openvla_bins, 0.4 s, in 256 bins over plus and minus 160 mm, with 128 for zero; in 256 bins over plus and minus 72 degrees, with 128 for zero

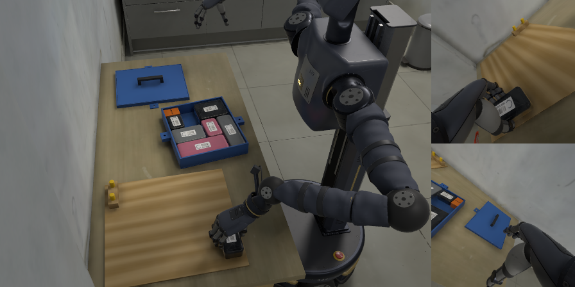R -13 -483 1641, 0 73 69, -99 12 -13, 96, tips 15 -12 123, 21 106 124, 4 106 125, -13 107 122, -28 104 102. L 40 264 1171, 0 73 69, 99 -11 12, 54, tips 16 -11 125, 21 -80 125, 4 -80 126, -13 -79 122, -27 -78 109. Base. Camera 1040, 0 -73 -69

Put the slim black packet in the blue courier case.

128 128 128 128 128 128 255 128 128 128 128 128 128 128 128 128 128 128 128 128 128 128 128 122 123 128 128 128 98 128 115 125 128 137 127 128 133 127 128 128 128 128 130 128 128 128 128
